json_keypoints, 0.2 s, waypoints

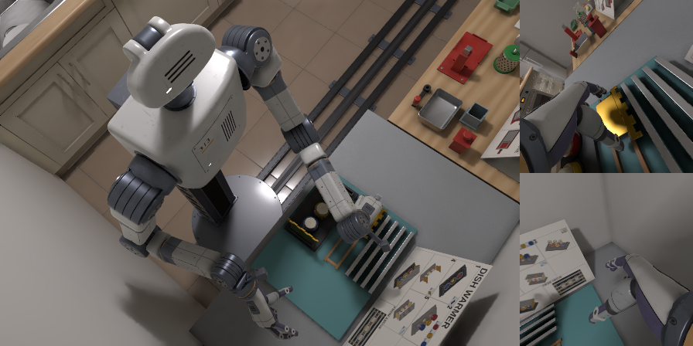R 472 -245 206, 57 42 -70, 58 -82 -2, 96, tips 15 -11 123, 23 104 125, 7 105 125, -10 40 66, -22 39 60. L 524 147 36, -5 3 -100, -12 -99 -2, 96, tips 15 12 123, 23 -106 124, 6 -106 125, -10 -40 67, -21 -39 60. Base. Camera 510 -263 1421, -25 24 -94, 84 54 -9
{"right": {"points": [403.2, -295.7, 290.5, 438.6, -197.6, 207.5, 505.4, -292.5, 205.0], "thumb": [14.8, -10.9, 123.4], "index": [23.3, 104.0, 124.9], "middle": [6.6, 104.7, 125.4], "ring": [-10.1, 40.5, 66.1], "little": [-21.5, 38.7, 59.7]}, "left": {"points": [530.6, 144.1, 156.3, 517.4, 89.6, 35.3, 531.6, 204.8, 37.6], "thumb": [15.1, 12.3, 123.0], "index": [23.2, -105.6, 124.3], "middle": [5.9, -106.2, 125.3], "ring": [-9.7, -39.7, 66.6], "little": [-21.4, -39.2, 59.9]}, "base": [0.0, 0.0, 0.000]}

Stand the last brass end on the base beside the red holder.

{"right": {"points": [402.5, -295.3, 290.9, 437.9, -197.2, 208.0, 504.7, -292.0, 205.4], "thumb": [14.8, -11.1, 123.9], "index": [23.3, 104.1, 125.2], "middle": [6.6, 104.9, 125.4], "ring": [-10.1, 40.6, 66.2], "little": [-21.3, 38.6, 59.7]}, "left": {"points": [530.1, 148.1, 147.3, 516.8, 92.6, 26.8, 530.9, 207.7, 28.1], "thumb": [15.0, 12.0, 123.1], "index": [22.6, -105.7, 124.2], "middle": [5.5, -106.2, 125.3], "ring": [-9.7, -39.7, 66.7], "little": [-21.2, -39.3, 60.0]}, "base": [0.1, 0.2, 0.000]}
